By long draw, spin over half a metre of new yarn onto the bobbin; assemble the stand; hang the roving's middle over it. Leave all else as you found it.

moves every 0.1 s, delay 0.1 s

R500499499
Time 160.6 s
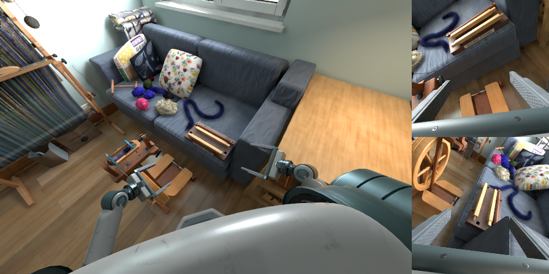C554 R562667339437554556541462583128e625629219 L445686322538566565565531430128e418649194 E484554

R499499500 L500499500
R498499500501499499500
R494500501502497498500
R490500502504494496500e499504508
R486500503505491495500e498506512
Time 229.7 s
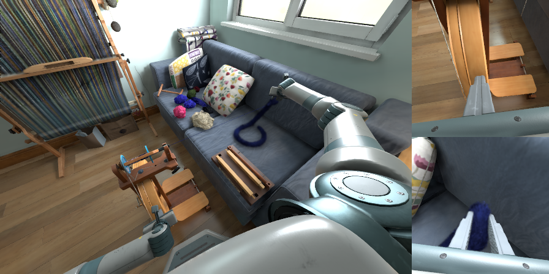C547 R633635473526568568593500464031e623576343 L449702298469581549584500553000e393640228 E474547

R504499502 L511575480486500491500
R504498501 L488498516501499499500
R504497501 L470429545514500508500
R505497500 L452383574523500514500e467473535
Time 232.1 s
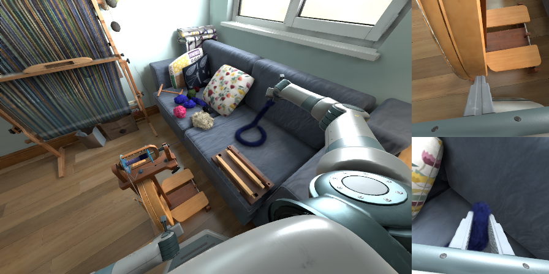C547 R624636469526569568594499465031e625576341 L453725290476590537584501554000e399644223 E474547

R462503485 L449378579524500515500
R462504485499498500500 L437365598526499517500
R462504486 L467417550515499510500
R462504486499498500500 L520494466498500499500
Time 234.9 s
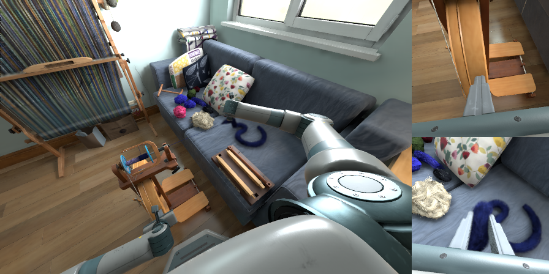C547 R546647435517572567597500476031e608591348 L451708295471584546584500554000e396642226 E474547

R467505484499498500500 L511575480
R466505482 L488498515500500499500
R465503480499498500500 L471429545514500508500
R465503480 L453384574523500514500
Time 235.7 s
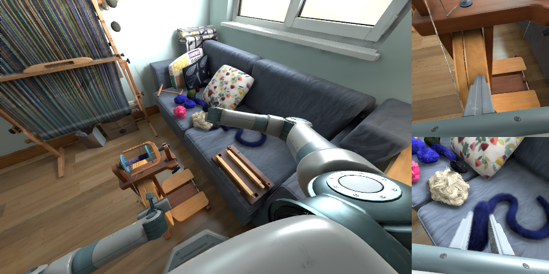C547 R526650424514573567598500479031e597597350 L438688315464574557584500554000e389635234 E474547

R469501480 L560620405477500486500e535533458
R470501481 L543635430476500486500
R468504481499499500500 L519596467
R466506481499498500500 L498531501494500496500
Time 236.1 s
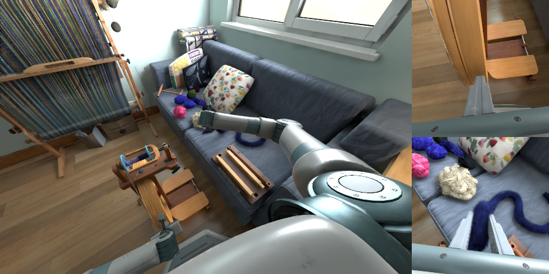C547 R516651419513574566598500480031e590600352 L454720290474588539584501554000e397643225 E474547

R466504479 L478454534509500505500
R466504479500498500500 L461400562520500511500
R469503480 L442369590526500516500
R475503483500499500500 L432369605526499516500
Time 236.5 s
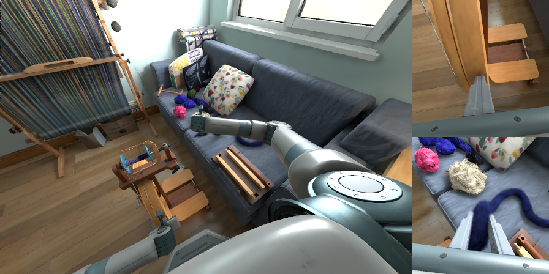C547 R505653412512574566598500482031e581603352 L448708299470584546585501553000e396642227 E474547

R483502489 L446408583519500512500
R492501494 L470450546
L490480515505500503500
hold
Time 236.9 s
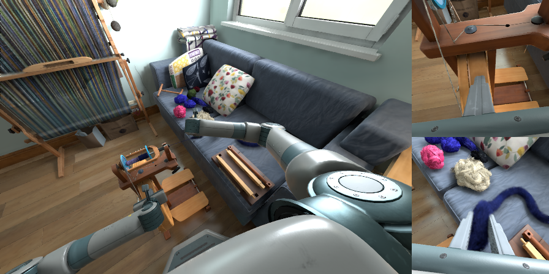C547 R500654409512574566598500483031e576605352 L433680323461570560584500554000e386632239 E474547

L500497500
hold
hold
hold
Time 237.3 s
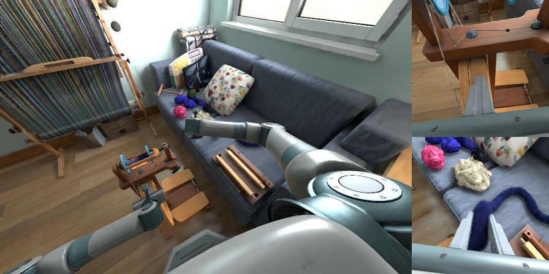C547 R500654409512574566599500483031e576605352 L432680323461568561584500554000e386631239 E474547

R501499500
hold
hold
hold
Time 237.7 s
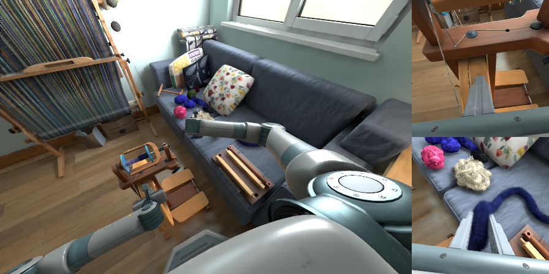C547 R500654409512574566599500483031e576605352 L433679323461568561584500554000e386631239 E474547

hold
hold
hold
hold
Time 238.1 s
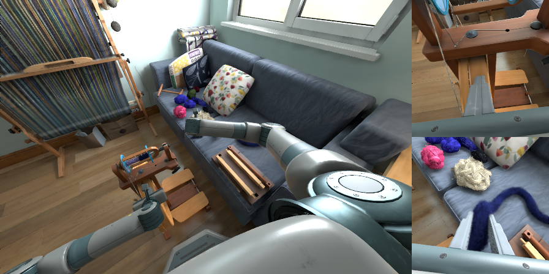C547 R500654409512574566599500483031e576605352 L433680323461568561584500554000e386631239 E474547

hold
R498499498 L534533446492500495500
R497499498 L565569398483500490500
R498499498 L576615382476500485500e539541446
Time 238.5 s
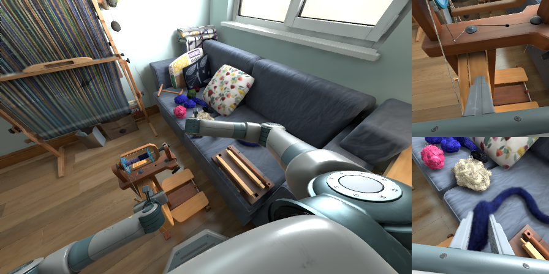C547 R500654408512574566599500483031e576605351 L440688311464574556584500554000e390636234 E474547

R501498499 L561641403473500483500
R503499501 L533624444478500486500
R504500503 L510575480
R505499503 L488498516500500499500
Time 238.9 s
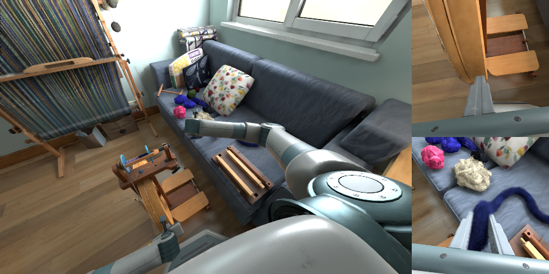C547 R500654409512574566599500483031e576606352 L455724288475589538584501554000e399644224 E474547

R505498503 L471429545514500508500
R505497502 L453383575523500514500
R505498502 L436362600527500517500
R505498502 L457399566520499512500
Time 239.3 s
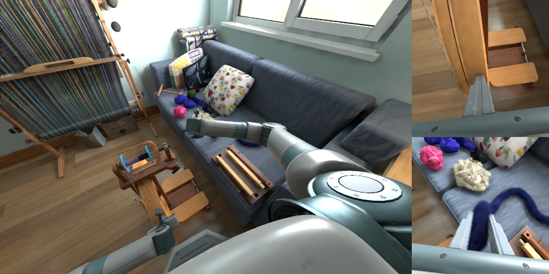C547 R501654410512574566599500483032e577605352 L447705301470583548585500553000e395641228 E474547

R505499503 L509477483503500502500
R505499502 L551560419487500492500
R506496501 L560620406478500486500
R505497501 L543634431476500486500
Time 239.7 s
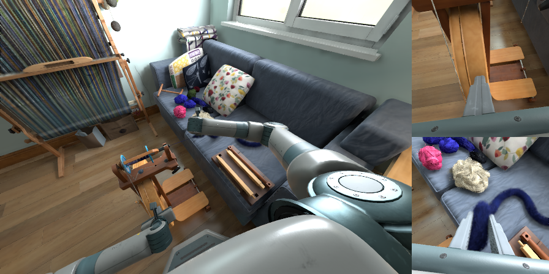C547 R503654411512574566599500483032e579605352 L448698300468580550584500553000e392638230 E474547

R505499503 L519596467
R505500504 L498531501494500496500
R505498503501501500500 L477454534509500505500e482487517
R505498502 L460399562520500512500
